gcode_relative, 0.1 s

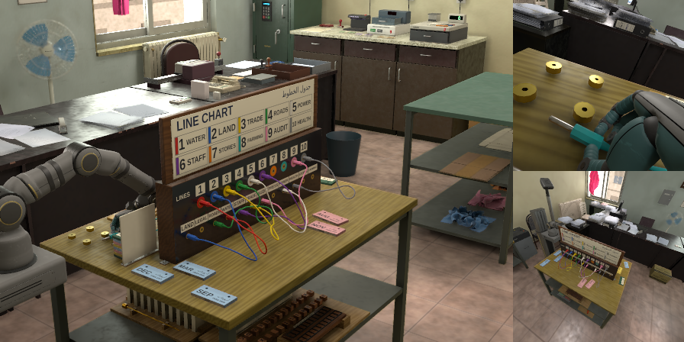R 487 56 0, -46 9 -88, 19 98 0, 5, tips 15 25 91, 16 49 92, 5 36 62. Base. Camera -898 -1591 942, 75 58 -32, 61 -79 -1

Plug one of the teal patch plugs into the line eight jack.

G91 G1 X0.0 Y0.0 Z0.0 A0.0 B0.0 C0.0 S0.0
M100 (thumb) 1.5 10.1 -7.4
M100 (index) 2.3 -8.7 -7.9
M100 (middle) 0.0 -0.1 -1.8
